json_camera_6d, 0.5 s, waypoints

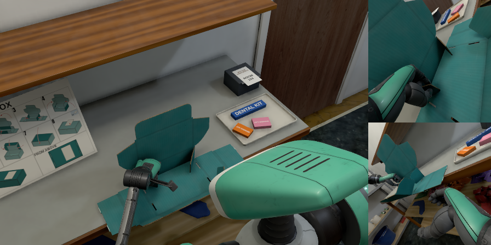R 259 242 1359, -81 56 -18, -54 -59 59, 75, tips 15 2 125, 21 91 125, 4 92 125, -12 92 122, -27 90 109. L -104 202 1319, -4 60 80, -23 78 -59, 0, tips 11 -45 120, 16 -56 124, 7 -45 61, -10 -43 56, -22 -42 51. Base. Camera 1110, -1 -71 -70
{"right": {"position": [0.259, 0.242, 1.359], "rotation": [-0.229, -0.577, -0.784, -0.545, -0.591, 0.595], "gripper": 0.075, "thumb": [0.015, 0.002, 0.125], "index": [0.021, 0.091, 0.125], "middle": [0.004, 0.092, 0.125], "ring": [-0.012, 0.092, 0.122], "little": [-0.027, 0.090, 0.109]}, "left": {"position": [-0.104, 0.202, 1.319], "rotation": [0.973, 0.203, -0.108, -0.227, 0.776, -0.588], "gripper": 0.000, "thumb": [0.011, -0.045, 0.120], "index": [0.016, -0.056, 0.124], "middle": [0.007, -0.045, 0.061], "ring": [-0.010, -0.043, 0.056], "little": [-0.022, -0.042, 0.051]}, "base": [0.000, 0.000, 0.000]}

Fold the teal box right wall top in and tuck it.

{"right": {"position": [0.227, 0.192, 1.381], "rotation": [-0.222, -0.586, -0.779, -0.550, -0.585, 0.596], "gripper": 0.075, "thumb": [0.015, 0.002, 0.125], "index": [0.021, 0.092, 0.125], "middle": [0.004, 0.092, 0.125], "ring": [-0.012, 0.092, 0.122], "little": [-0.028, 0.093, 0.107]}, "left": {"position": [-0.104, 0.214, 1.331], "rotation": [0.973, 0.188, -0.132, -0.229, 0.759, -0.610], "gripper": 0.000, "thumb": [0.019, -0.070, 0.106], "index": [0.023, -0.025, 0.105], "middle": [0.007, -0.045, 0.063], "ring": [-0.011, -0.042, 0.056], "little": [-0.021, -0.041, 0.051]}, "base": [0.000, 0.000, 0.000]}
